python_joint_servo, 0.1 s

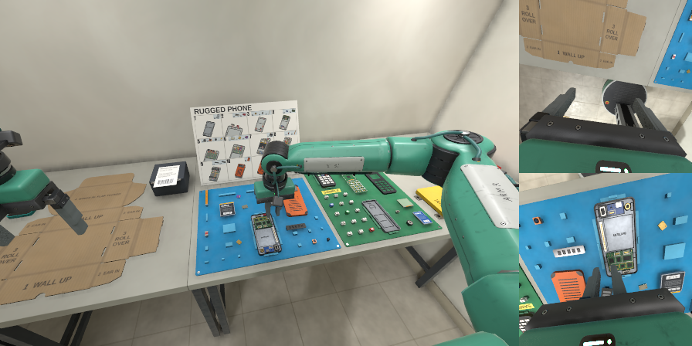R joints 91 37 -99 106 -92 81 -112, 555 -141 43, 0 0 -100, -1 100 0, 20. L joints 104 69 -82 125 -73 104 -122, 432 324 236, 0 0 -100, 0 -100 0, 110. Torso joints 600. Base. Camera 140 -15 550, 77 -15 -62, -19 -98 0
right.servo_j([1.589, 0.649, -1.734, 1.848, -1.599, 1.419, -1.951])
right.gripper.move(0.020)
left.servo_j([1.819, 1.209, -1.429, 2.186, -1.277, 1.820, -2.121])
left.gripper.move(0.110)
torso.move(0.600)
base.move(0.000, 0.000, 0.000)

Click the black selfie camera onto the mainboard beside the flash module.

right.servo_j([1.591, 0.753, -1.740, 1.948, -1.614, 1.420, -1.953])
left.servo_j([1.819, 1.209, -1.429, 2.187, -1.278, 1.820, -2.120])
